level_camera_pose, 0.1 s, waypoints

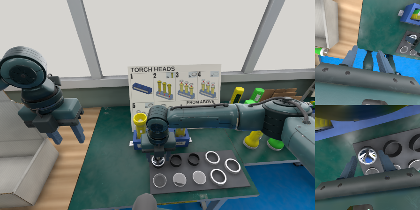R 3 508 297, 0 100 0, 100 0 7, 58. L -240 329 249, 0 100 0, 100 0 6, 52. Base. Head -4 40. Camera 550, 0 64 77, 100 0 0
R501627324500600500600500507058 L440582312500600500600500506052 B500500500 E500500

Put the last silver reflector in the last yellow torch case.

R501628324 E501500
